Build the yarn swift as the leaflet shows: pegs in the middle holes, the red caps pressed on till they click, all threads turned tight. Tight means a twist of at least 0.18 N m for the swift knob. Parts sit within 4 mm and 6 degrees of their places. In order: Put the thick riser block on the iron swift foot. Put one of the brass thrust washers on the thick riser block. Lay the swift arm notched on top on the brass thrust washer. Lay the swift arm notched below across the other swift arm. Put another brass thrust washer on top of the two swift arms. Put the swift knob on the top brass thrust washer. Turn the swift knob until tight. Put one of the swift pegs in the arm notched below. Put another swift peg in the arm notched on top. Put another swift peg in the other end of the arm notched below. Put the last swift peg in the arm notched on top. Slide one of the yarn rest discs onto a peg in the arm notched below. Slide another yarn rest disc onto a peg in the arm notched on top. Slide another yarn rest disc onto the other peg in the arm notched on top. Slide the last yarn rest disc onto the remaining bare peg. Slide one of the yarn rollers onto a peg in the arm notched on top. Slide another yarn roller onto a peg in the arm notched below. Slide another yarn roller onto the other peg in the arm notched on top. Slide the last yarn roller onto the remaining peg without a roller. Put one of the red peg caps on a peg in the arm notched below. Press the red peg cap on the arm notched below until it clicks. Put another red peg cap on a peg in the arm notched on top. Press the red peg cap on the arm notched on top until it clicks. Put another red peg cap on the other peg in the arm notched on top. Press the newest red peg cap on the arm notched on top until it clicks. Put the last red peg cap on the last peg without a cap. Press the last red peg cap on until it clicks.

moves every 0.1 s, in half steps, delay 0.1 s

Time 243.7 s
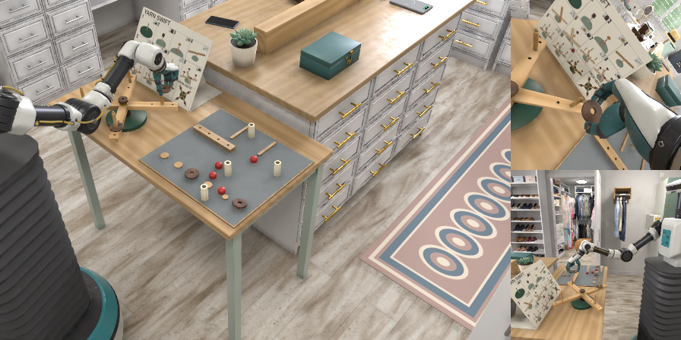C543 R423777656500600499528501596045t515516624i524576626m507575626r490543556l478542550e372747569

R487478537502486500500
R490482527502490500500
R491488517500494500500
hold
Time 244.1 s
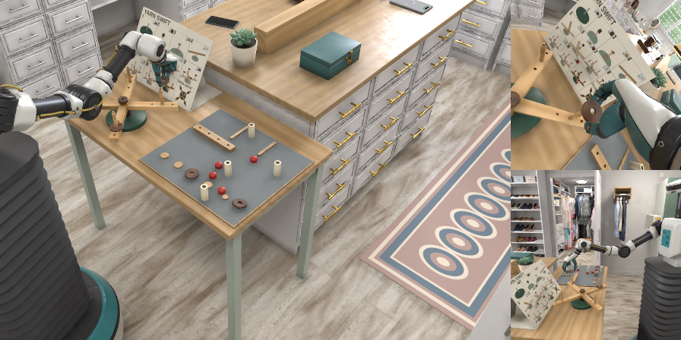C543 R421774664500600500519500598045t515516624i524576626m507575626r490543556l478542550e373738575

hold
hold
hold
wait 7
R487514493
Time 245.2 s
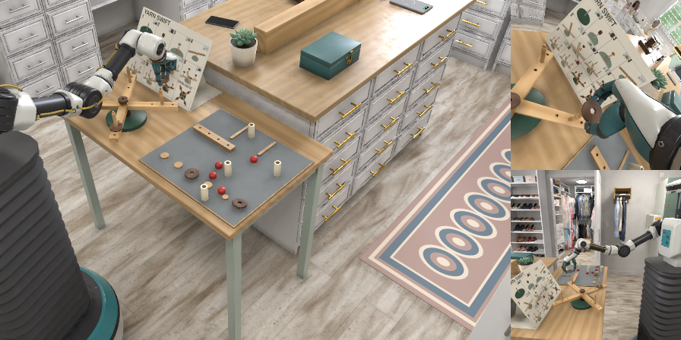C543 R420774664500600500519501598045t515516624i524576626m507575626r490543556l478542550e373737576

R479532488
R479540488
R489532493
R494526498
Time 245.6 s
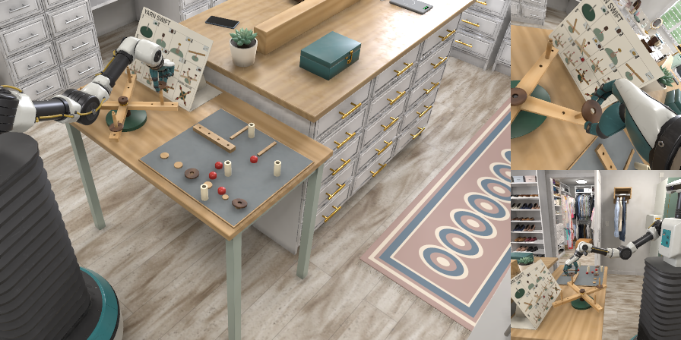C543 R418780662500600500519500598045t515516624i524576626m507575626r490543556l478542550e371741574

R496526498
R496532498
R498544498
R498556500t502518497m499490496
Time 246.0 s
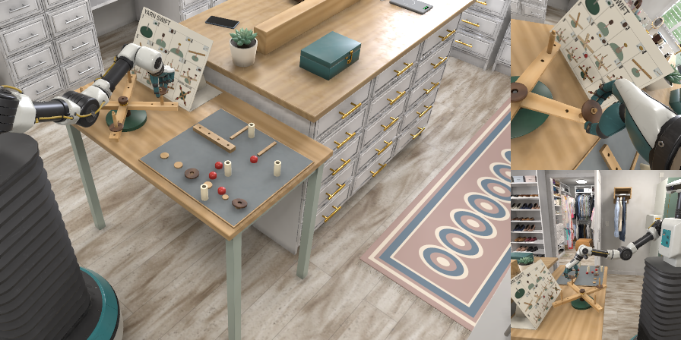C543 R417787662500600499519501598045t515516624i524576626m507575626r490543556l478542550e371743573

R498560500
R498552498
R498536498
R498514498502500498500
